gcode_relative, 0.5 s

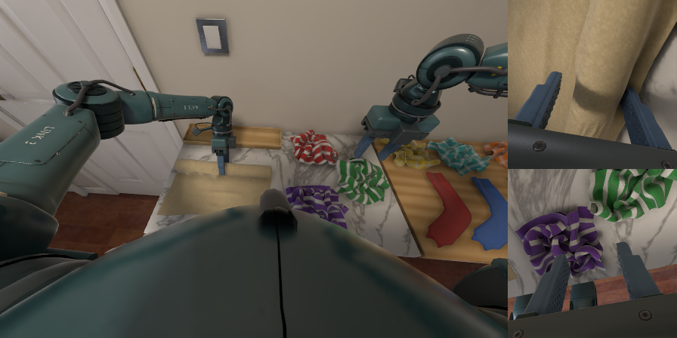R 407 -257 1052, -1 0 -100, 0 -100 0, 49. L 455 151 876, -47 -2 -88, 88 2 -47, 61. Base. Head 6 54. Camera 102 7 1375, 58 6 -81, 10 -100 0

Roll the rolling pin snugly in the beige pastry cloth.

T2 G91 G1 X1.9 Y-0.7 Z-5.3 A-0.3 B0.8 C0.0 S53.3
